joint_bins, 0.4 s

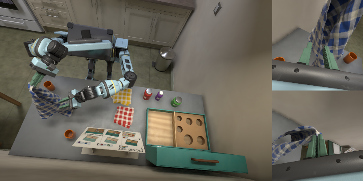R joints 165 8 -77 66 -132 112 -3, 629 -136 466, 77 -48 -43, 16 -50 85, 3. L joints 140 21 -79 75 -63 42 -21, 662 -62 271, 31 -87 -38, -94 -34 1, 29. Torso joints 226. Base. Camera 912 316 1111, -44 9 -90, -7 99 13

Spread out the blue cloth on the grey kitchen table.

128 128 128 128 128 128 128 12 130 113 122 116 122 120 133 68 128 128 128 128
